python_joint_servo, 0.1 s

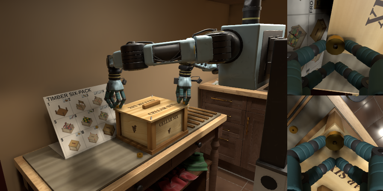R joints 59 13 -77 112 -120 101 131, 343 41 199, 5 6 -100, -76 65 0, 21, tips 18 -19 131, 19 18 131, -19 7 127, -19 -7 127. L joints 84 46 -93 74 -95 85 -138, 557 316 198, -3 8 -100, -97 -23 1, 21, tips 19 19 131, 19 -18 131, -19 -7 127, -19 6 127. Torso joints 860. Base. Camera -273 914 533, 69 -67 -27, -70 -71 -3
right.servo_j([1.036, 0.234, -1.345, 1.947, -2.094, 1.764, 2.280])
right.gripper.move(0.021)
right.move_thumb(0.018, -0.019, 0.131)
right.move_index(0.019, 0.018, 0.131)
right.move_middle(-0.019, 0.007, 0.127)
right.move_ring(-0.019, -0.007, 0.127)
left.servo_j([1.464, 0.802, -1.621, 1.286, -1.666, 1.486, -2.413])
left.gripper.move(0.021)
left.move_thumb(0.019, 0.019, 0.131)
left.move_index(0.019, -0.018, 0.131)
left.move_middle(-0.019, -0.007, 0.127)
left.move_ring(-0.019, 0.006, 0.127)
torso.move(0.860)
base.move(0.000, 0.000, 0.000)

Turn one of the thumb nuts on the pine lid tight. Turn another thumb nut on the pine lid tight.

right.servo_j([0.992, 0.220, -1.315, 1.939, -2.157, 1.824, 2.730])
right.gripper.move(0.006)
right.move_thumb(0.018, -0.008, 0.128)
right.move_index(0.019, 0.003, 0.126)
right.move_middle(-0.019, 0.004, 0.126)
right.move_ring(-0.019, -0.004, 0.126)
left.servo_j([1.471, 0.802, -1.638, 1.285, -1.675, 1.435, -2.897])
left.gripper.move(0.006)
left.move_thumb(0.019, 0.009, 0.128)
left.move_index(0.019, -0.004, 0.126)
left.move_middle(-0.019, -0.005, 0.125)
left.move_ring(-0.019, 0.003, 0.126)
torso.move(0.863)
